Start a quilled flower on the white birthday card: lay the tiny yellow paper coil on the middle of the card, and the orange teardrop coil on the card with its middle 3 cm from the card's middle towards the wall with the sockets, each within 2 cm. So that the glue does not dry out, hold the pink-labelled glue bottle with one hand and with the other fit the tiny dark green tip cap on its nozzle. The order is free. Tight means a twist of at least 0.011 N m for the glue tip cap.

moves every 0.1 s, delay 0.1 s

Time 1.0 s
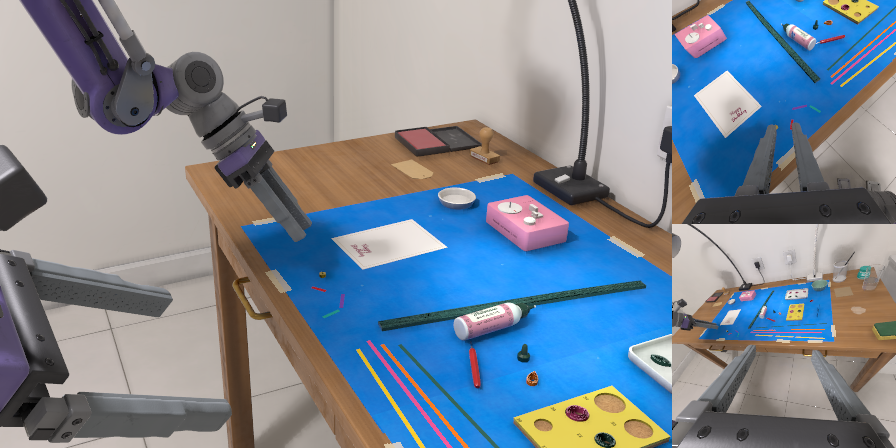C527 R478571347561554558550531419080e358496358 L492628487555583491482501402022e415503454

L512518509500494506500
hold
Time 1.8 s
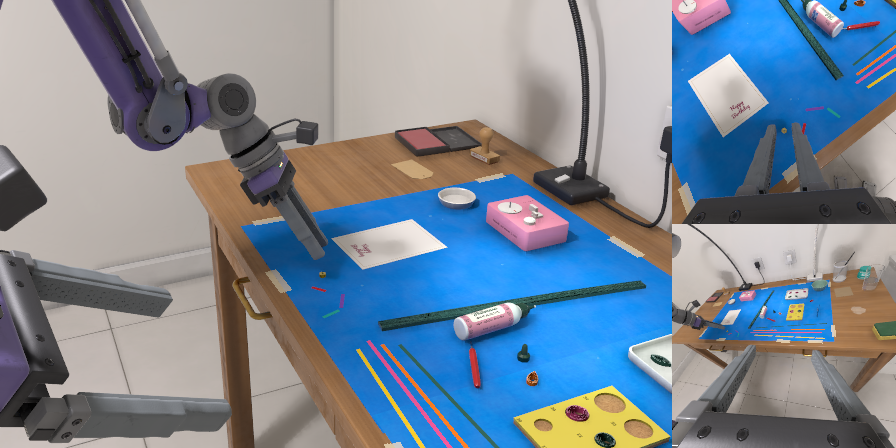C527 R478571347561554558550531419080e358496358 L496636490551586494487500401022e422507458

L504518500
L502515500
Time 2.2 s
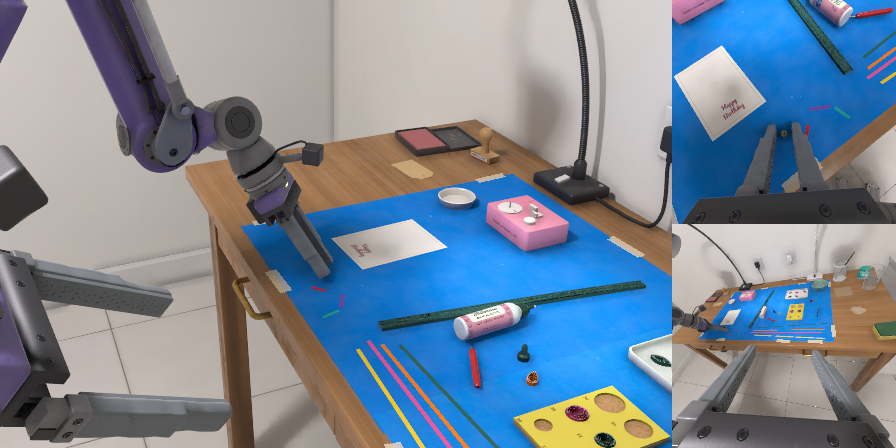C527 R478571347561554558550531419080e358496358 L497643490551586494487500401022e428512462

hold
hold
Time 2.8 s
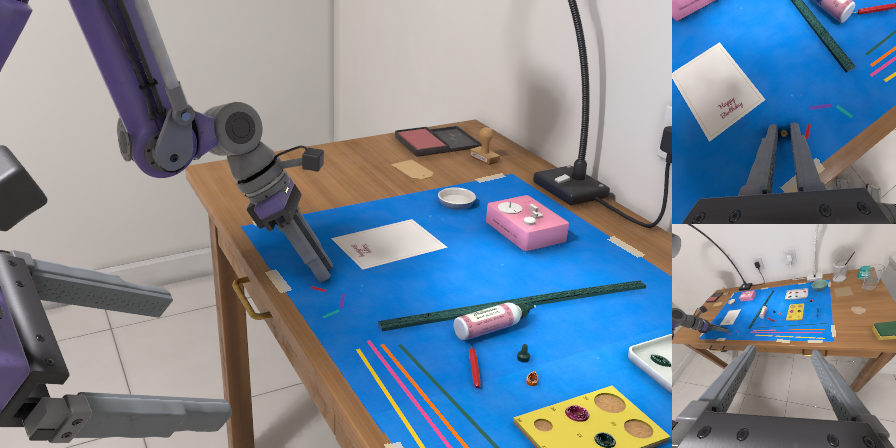C527 R478571347561554558550531419080e358496358 L497643490551586493487500401018e429512462

hold
L500500500500500500497
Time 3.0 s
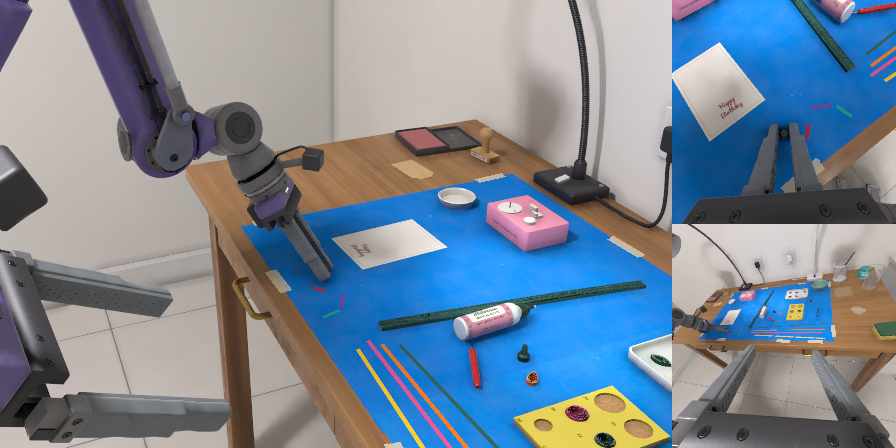C527 R478571347561554558550531419080e358496358 L497643490551586494487500401015e429512462

hold
L500500500500500500497
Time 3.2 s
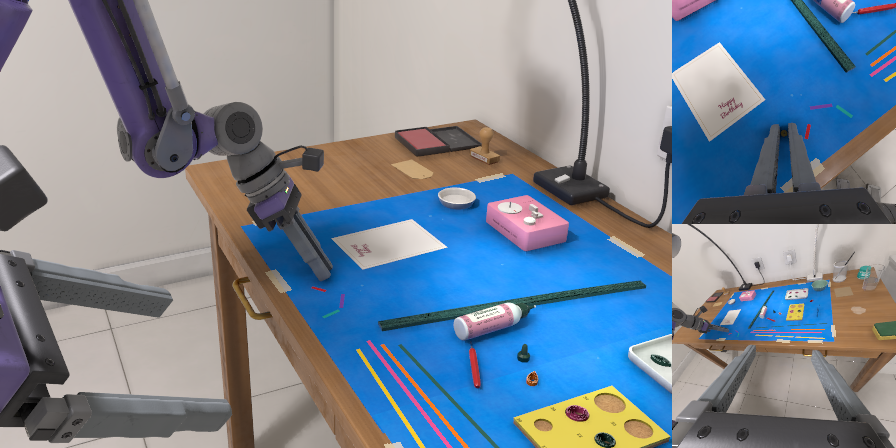C527 R478571347561554558550531419080e358496358 L497643490551586493487500401012e429512462

hold
hold
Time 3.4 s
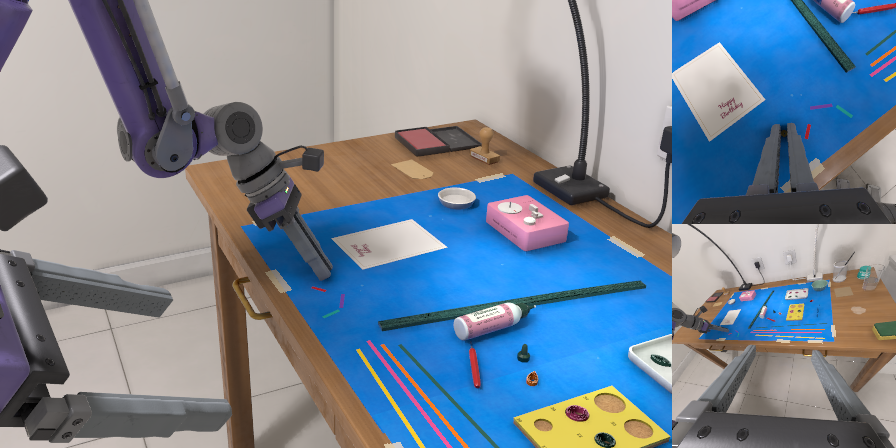C527 R478571347561554558550531419080e358496358 L497643490551586494487500401009e429512462

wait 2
L501489501
L504479504
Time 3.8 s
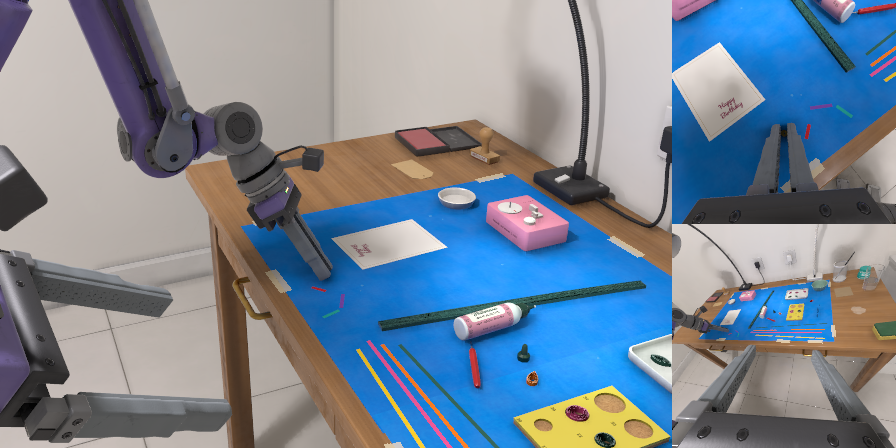C527 R478571347561554558550531419080e358496358 L497642490551586493487500401009e427511461

L513479513
L525484524
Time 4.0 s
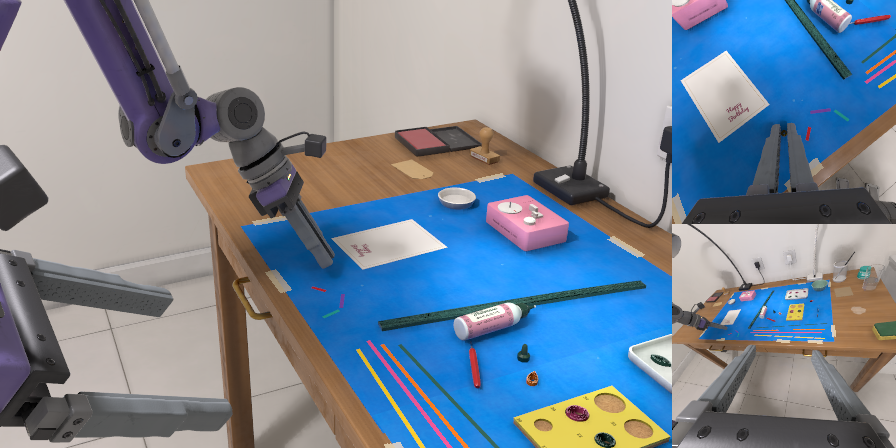C527 R478571347561554558550531419080e358496358 L499637492551586494487500401009e424509460

L533492532
L537498535
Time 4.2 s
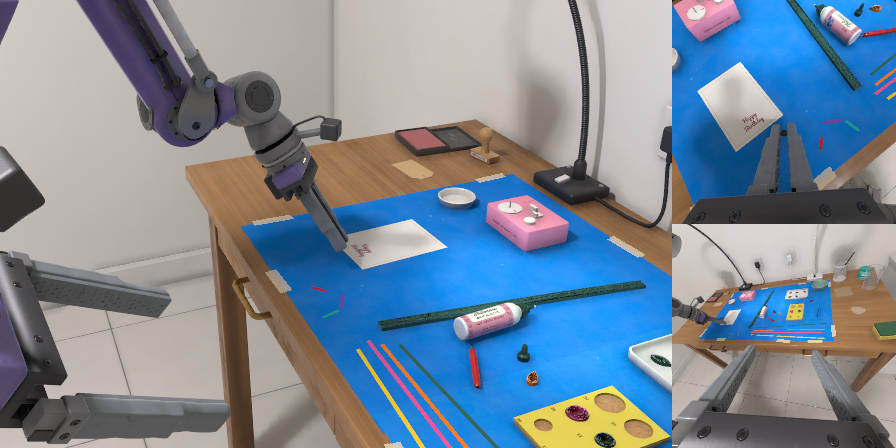C527 R478571347561554558550531419080e358496358 L507634499551586493487500401009e426510462

L538501536
L535504534
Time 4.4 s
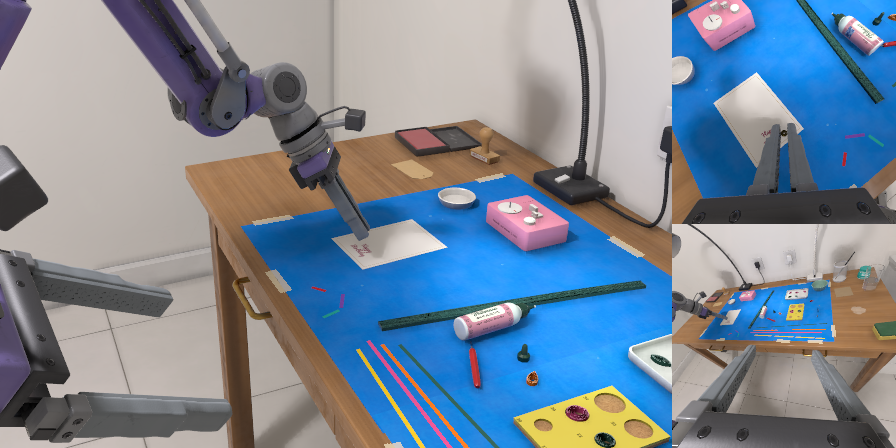C527 R478571347561554558550531419080e358496358 L515635507551586493487500401009e430514466

L524512524
L513520512
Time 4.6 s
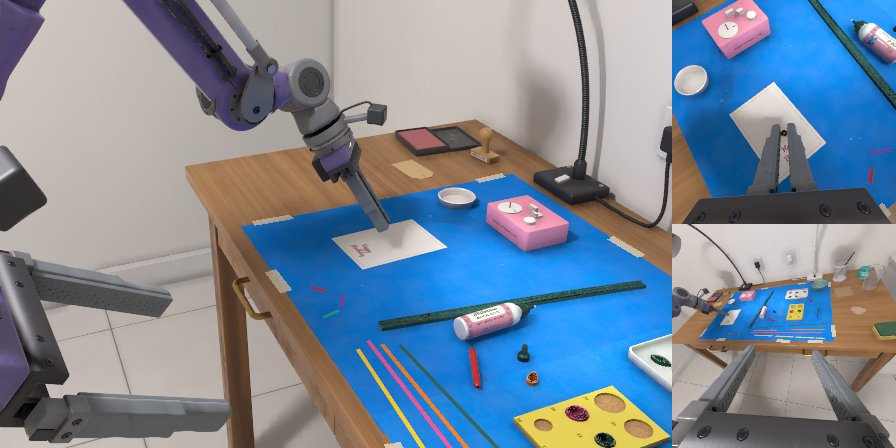C527 R478571347561554558550531419080e358496358 L521637513551586493487500401009e434518470

L505518504
L501512501
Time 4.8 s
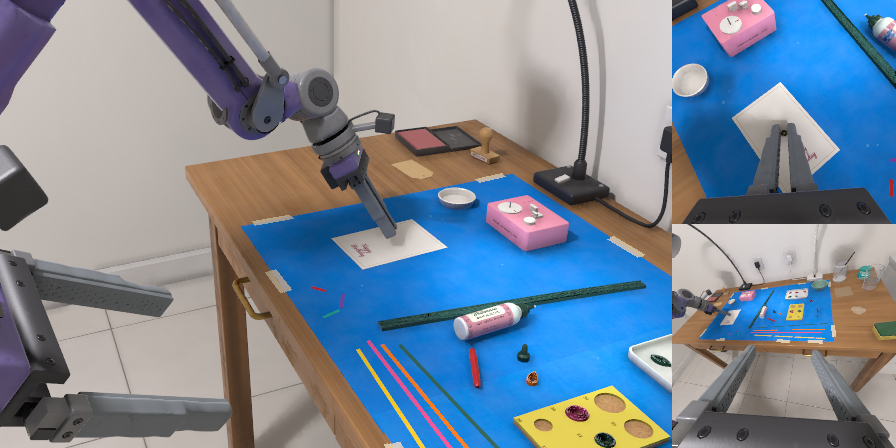C527 R478571347561554558550531419080e358496358 L522641514551586493487500401009e436521472

L499506500
L500502499
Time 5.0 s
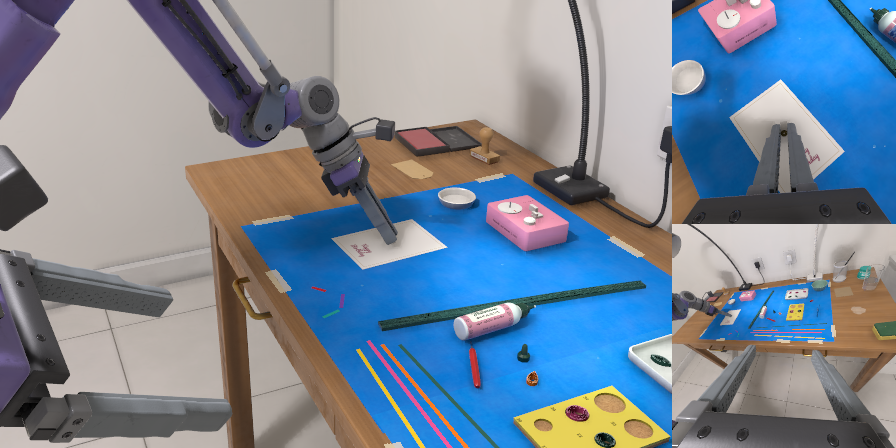C527 R478571347561554558550531419080e358496358 L522643514551586493487500401009e437522472

hold
L500500500
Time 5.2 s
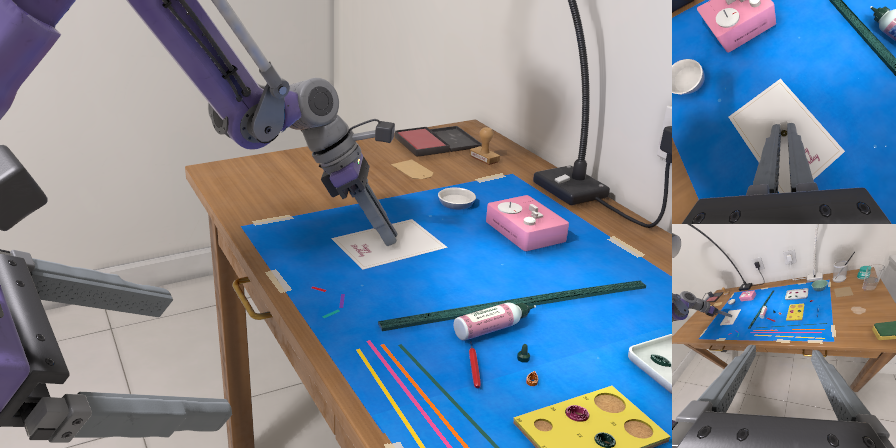C527 R478571347561554558550531419080e358496358 L522643514551586493487500401009e437522472

L500500500500500500514
hold
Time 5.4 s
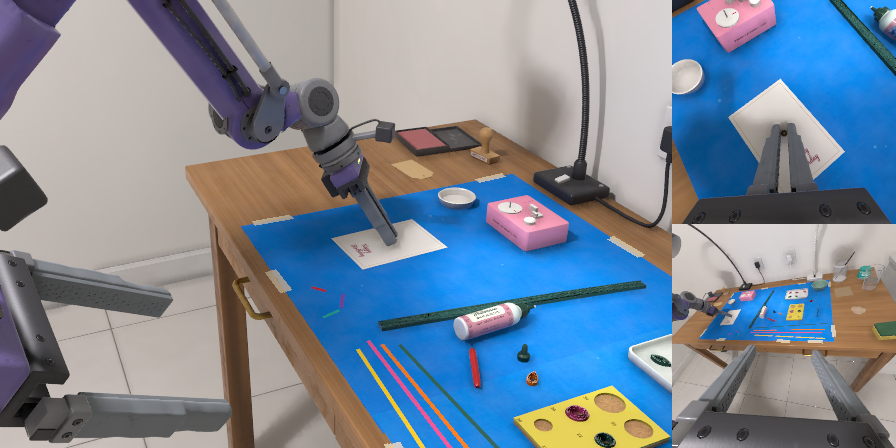C527 R478571347561554558550531419080e358496358 L522643514551586494487500401014e437522472

L500500500
hold
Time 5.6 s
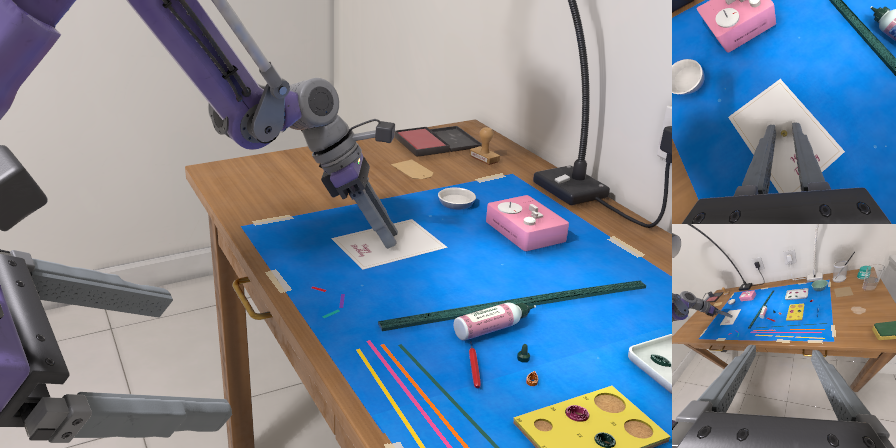C527 R478571347561554558550531419080e358496358 L522643514551586493487500401023e437522472

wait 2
L500488500
L501477497500501500500
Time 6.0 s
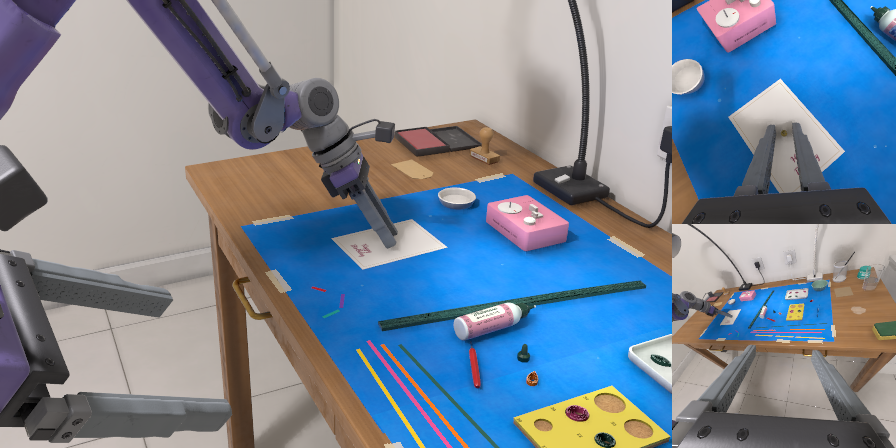C527 R478571347561554558550531419080e358496358 L522641514551586493487500401023e436521472

L506475487506506500500
L512479474514513501500
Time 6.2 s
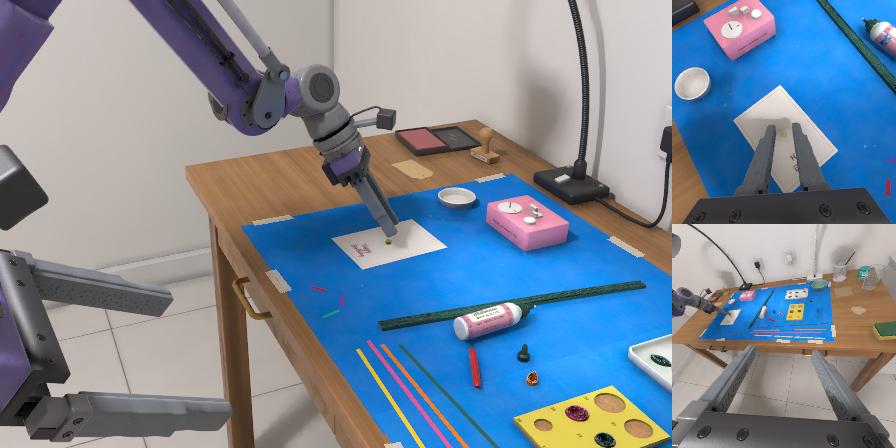C527 R478571347561554558550531419080e358496358 L523635511551586494483504402023e434518468

L518485464521520502500
L521491458525525503500
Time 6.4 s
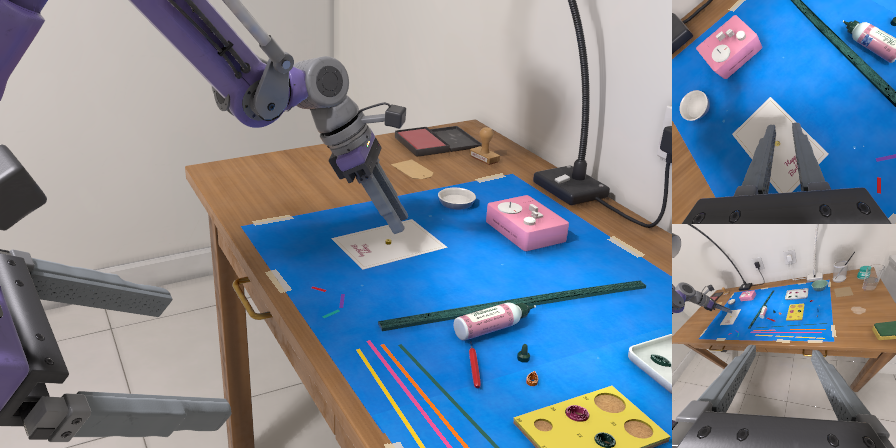C527 R478571347561554558550531419080e358496358 L527632504549587500469518407023e433515462

L522494456526527505500
L522495455526528506500
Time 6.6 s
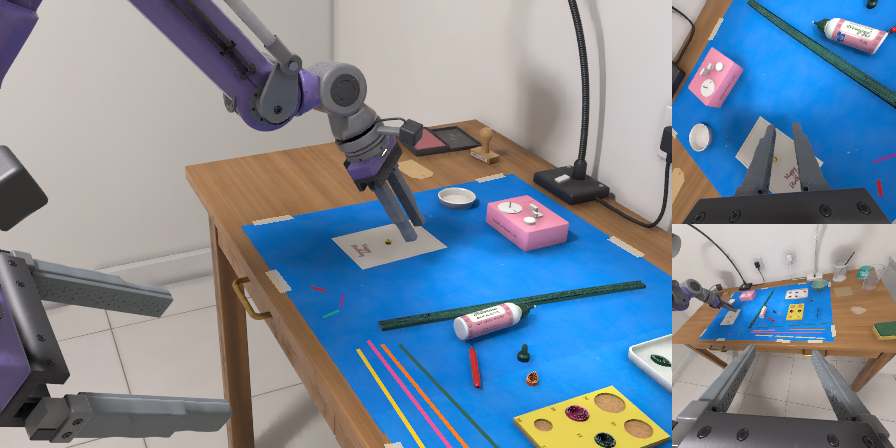C527 R478571347561554558550531419080e358496358 L532630494546588508450534421023e433513456

L522495455526529508500
L522496455525529509500
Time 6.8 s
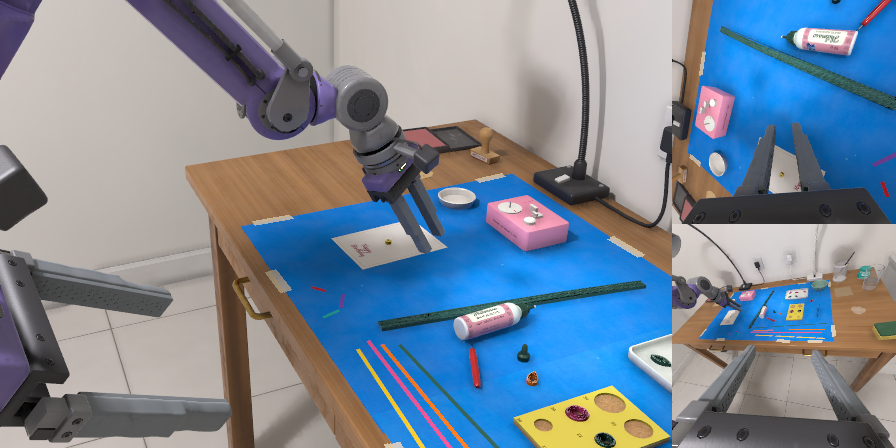C527 R478571347561554558550531419080e358496358 L537629484544588516432544442023e434513450

L521497455524528511500
L520499455524527512500
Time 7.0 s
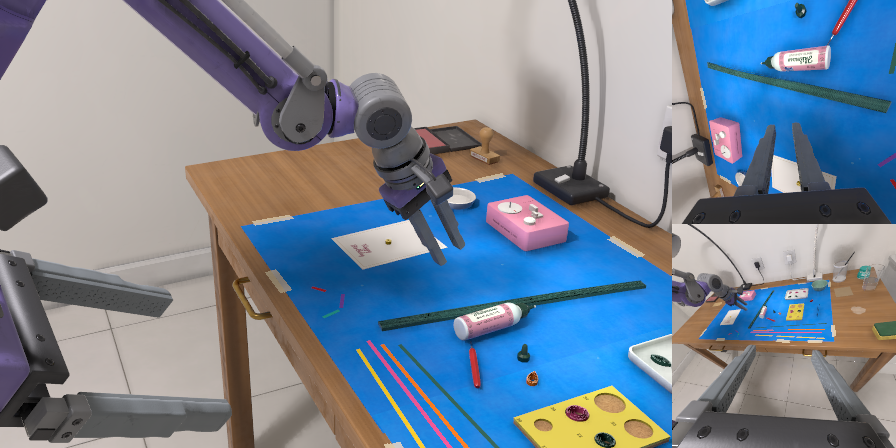C527 R478571347561554558550531419080e358496358 L541629474541588523418547467023e436515445

L519501454522526512500
L519502453521524513500
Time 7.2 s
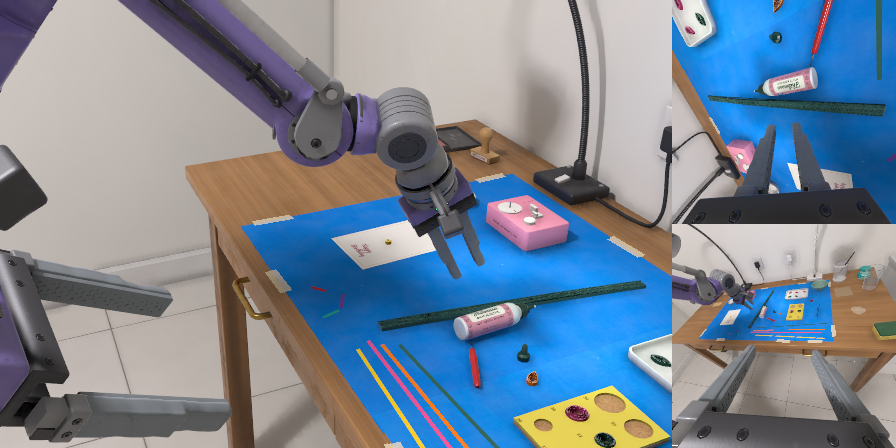C527 R478571347561554558550531419080e358496358 L546629461537587532408540498023e439517440

L518504453520522514500
L518505454519520514500
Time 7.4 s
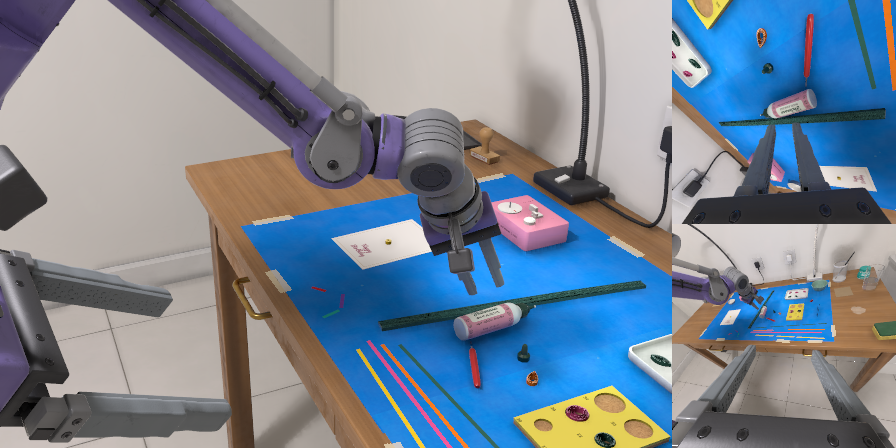C527 R478571347561554558550531419080e358496358 L549629453535586538406532514023e443521435

L517507454518518515500
L516508455516516514500
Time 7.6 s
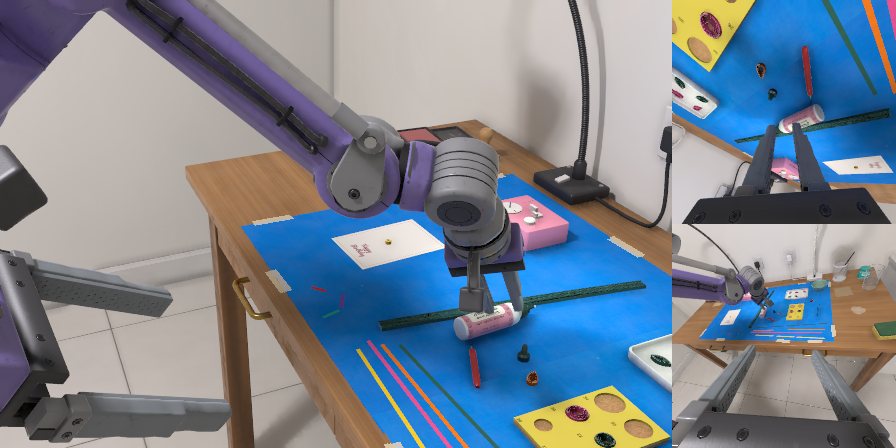C527 R478571347561554558550531419080e358496358 L553631443531584545406518531023e447527430

L513508463512513512500
L509506472509509509500
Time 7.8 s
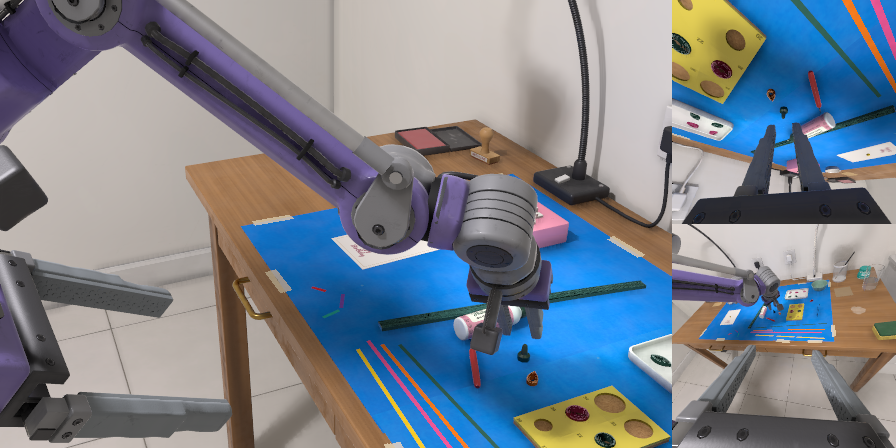C527 R478571347561554558550531419080e358496358 L556633435528582550409505541023e451533425

L504503485505504504500
hold
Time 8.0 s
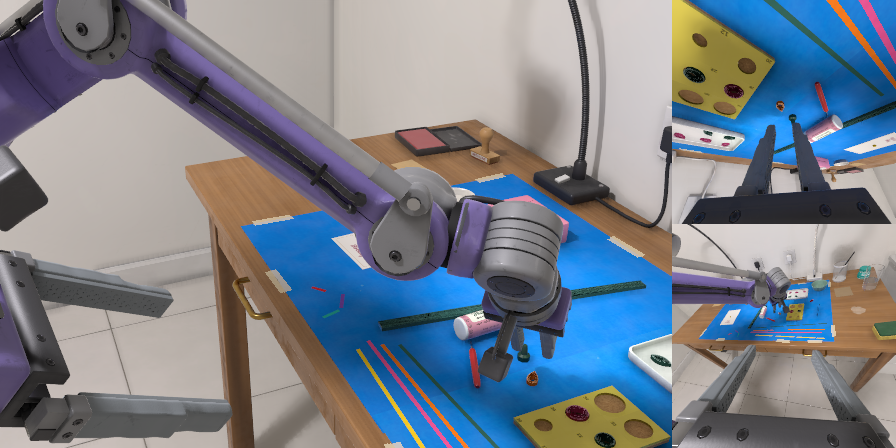C527 R478571347561554558550531419080e358496358 L557633431527580553411500545023e453537422

L500500500500500500500
hold
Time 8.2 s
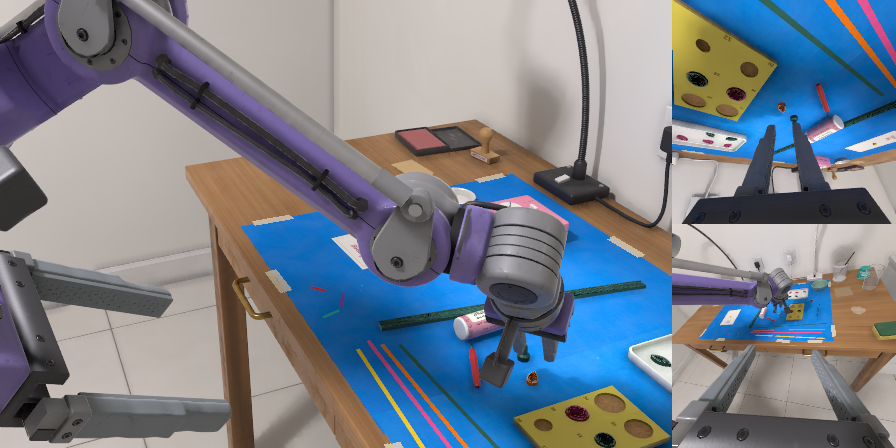C527 R478571347561554558550531419080e358496358 L557633431527580553411500545023e453537422

L500502500
L501508502
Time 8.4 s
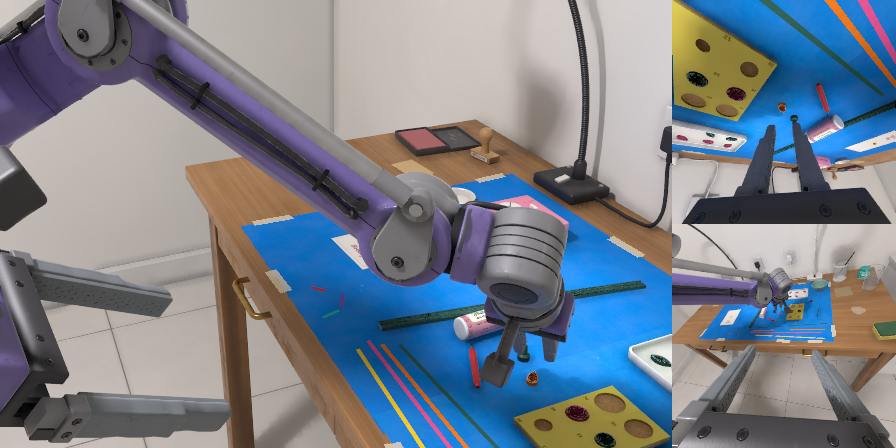C527 R478571347561554558550531419080e358496358 L557634431527580553411500545023e453537422

L503515504
L503519504
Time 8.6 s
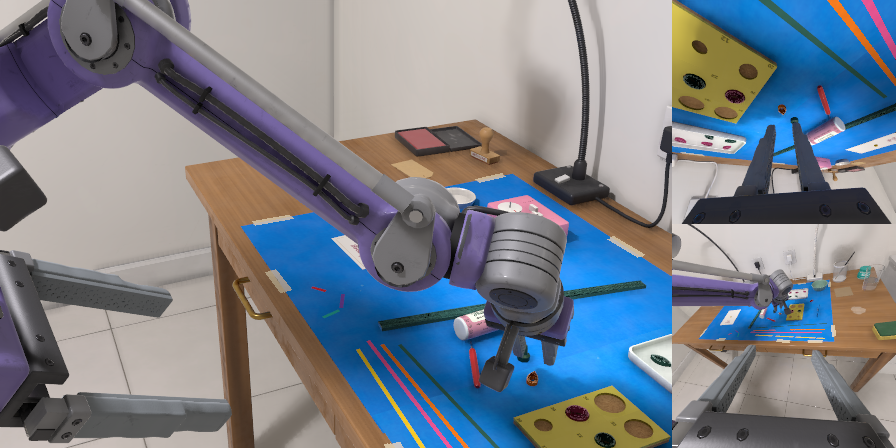C527 R478571347561554558550531419080e358496358 L558637432527580553411500545023e454539422

L502518503
L501514502
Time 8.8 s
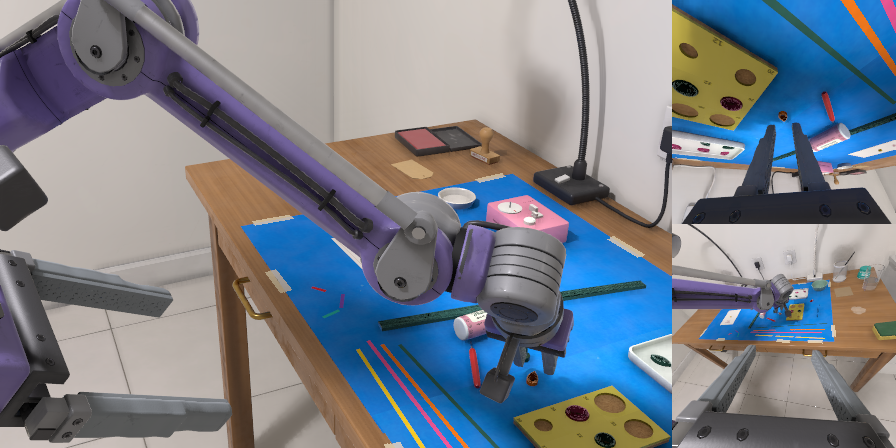C527 R478571347561554558550531419080e358496358 L558642432527580553411500545023e455541422

L500510501
L500505501
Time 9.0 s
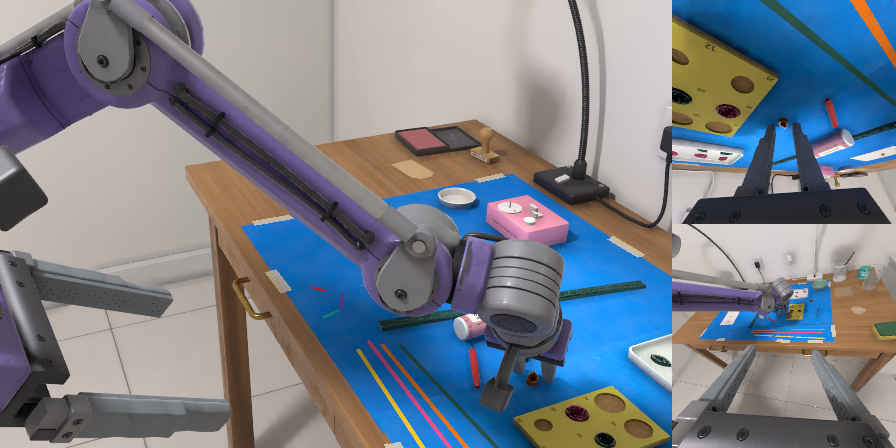C527 R478571347561554558550531419080e358496358 L558643433527580553411500545023e456543422

hold
hold
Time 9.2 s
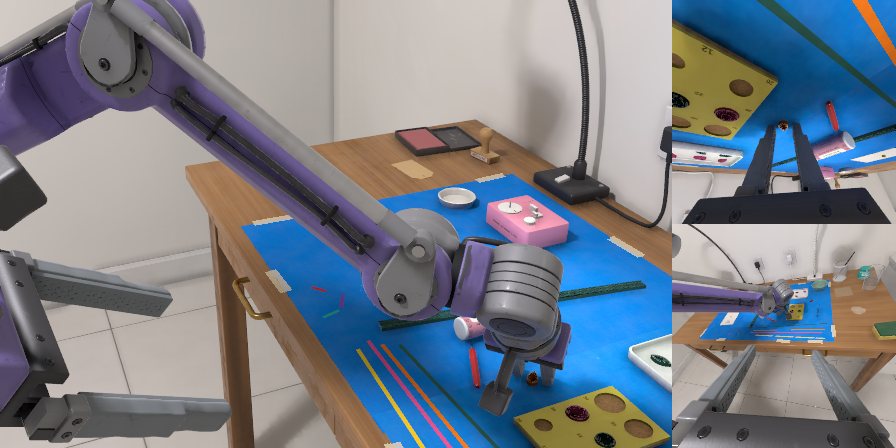C527 R478571347561554558550531419080e358496358 L558643433527580553411500545023e456543422

L500501500500500500497
L500501499
hold
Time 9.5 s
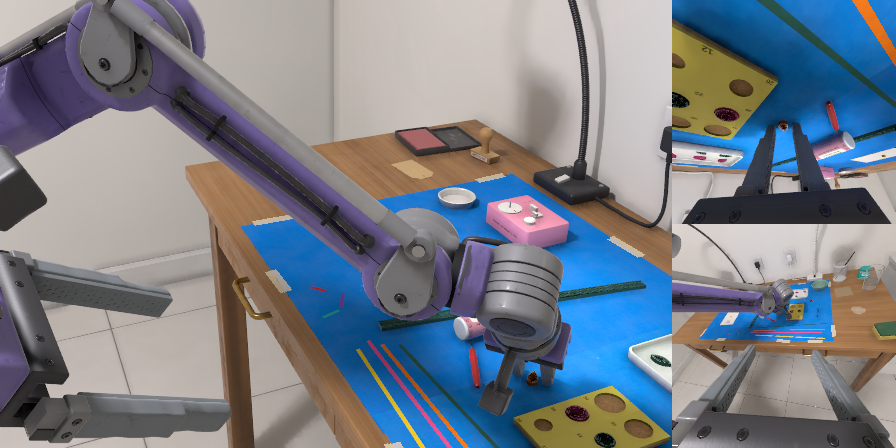C527 R478571347561554558550531419080e358496358 L558643433527580553411500545021e456543422

L500501499499500500497
hold
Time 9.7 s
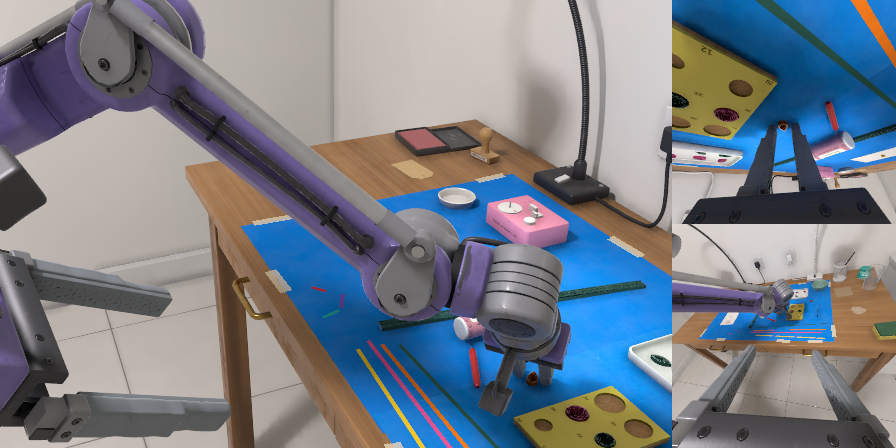C527 R478571347561554558550531419080e358496358 L558643433526581553410500545018e456543422

L501501499500500500497
hold
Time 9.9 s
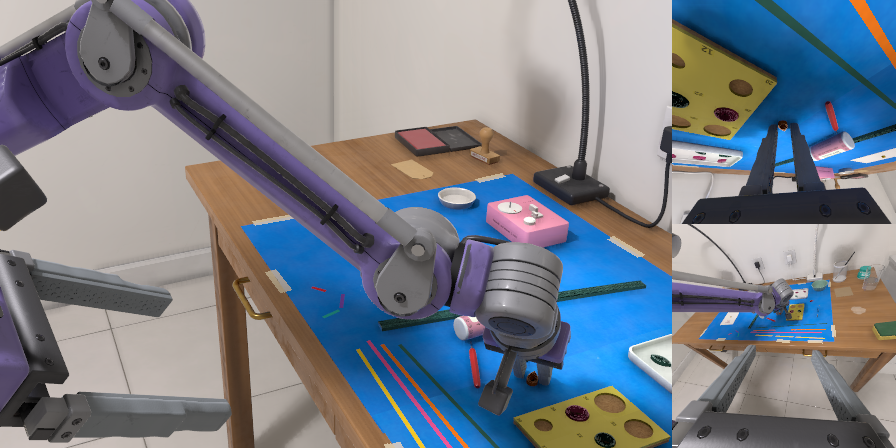C527 R478571347561554558550531419080e358496358 L558643432526580553410500545015e456543422

L501500499500500500497
hold
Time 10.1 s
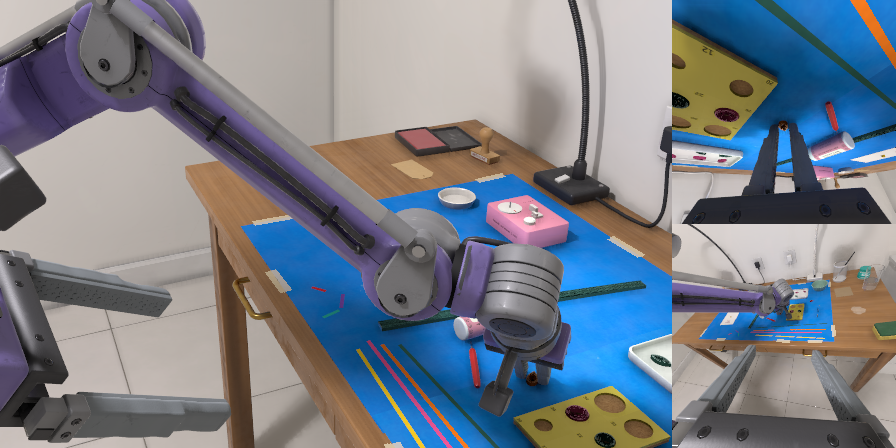C527 R478571347561554558550531419080e358496358 L558643432526580553410500545013e456543422

L500501500500500500497
hold
L500499500
L500490500500500500496
